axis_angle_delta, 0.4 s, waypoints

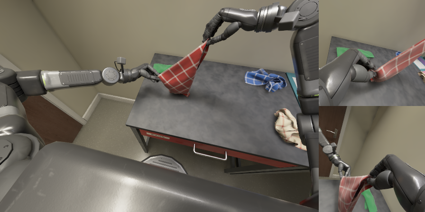R 506 -45 1171, -1 55 -84, 42 76 49, 0, tips 14 38 125, 17 50 125, 4 50 127, -13 47 122, -28 49 109. L 475 120 981, 1 -90 -43, -100 0 -3, 0, tips 13 -42 124, 23 -49 125, 4 -51 127, -13 -47 122, -28 -49 109. Base. Head 14 58. Camera 67 17 1410, 50 13 -86, 24 -97 0

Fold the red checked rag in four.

right position: 0.4 -0.9 0.2; rotation: 0.05 0.18 -0.98 9.6; thumb: 0.4 2.3 -0.9; index: 0.2 -1.3 -0.5; middle: 0.1 -0.9 -0.5; ring: 0.0 0.1 0.0; little: 0.0 0.1 0.0
left position: 1.1 3.4 3.9; rotation: 0.26 -0.26 -0.93 9.2; thumb: 0.4 -2.1 -0.9; index: -0.4 1.2 -0.5; middle: 0.1 0.8 -0.4; ring: 0.0 0.0 0.0; little: 0.0 -0.1 0.0
base: 0.0 0.0 0.0
